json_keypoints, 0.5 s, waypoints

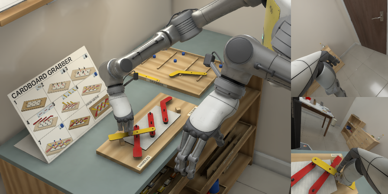R 575 -41 77, -6 -3 -100, -34 94 -1, 0, tips 17 41 133, 18 62 134, 7 49 68, -11 47 61. L 325 507 479, 0 -1 -100, -64 -76 1, 104, tips 9 10 133, 25 -112 135, 6 -113 135, -11 -113 131. Base. Camera 345 1254 1159, 10 -81 -58, -99 -10 -4
{"right": {"points": [581.4, -37.1, 197.2, 578.0, -50.5, 77.6, 571.2, -31.8, 77.3], "thumb": [17.1, 41.1, 133.0], "index": [17.6, 61.9, 134.4], "middle": [7.1, 48.9, 67.8], "ring": [-11.1, 46.7, 60.5]}, "left": {"points": [325.4, 508.2, 599.5, 285.4, 460.2, 479.8, 365.1, 554.8, 479.1], "thumb": [8.8, 9.9, 133.1], "index": [24.9, -112.5, 134.8], "middle": [6.5, -112.6, 135.3], "ring": [-11.4, -113.1, 131.3]}, "base": [0.0, 0.0, 0.000]}

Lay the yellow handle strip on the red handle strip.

{"right": {"points": [582.3, -41.8, 194.0, 579.8, -51.7, 74.0, 572.2, -33.1, 74.3], "thumb": [17.1, 48.0, 131.0], "index": [18.5, 55.2, 132.2], "middle": [7.1, 48.9, 67.6], "ring": [-11.1, 46.8, 60.5]}, "left": {"points": [325.3, 507.9, 599.5, 285.3, 460.0, 479.9, 365.0, 554.6, 479.2]}}
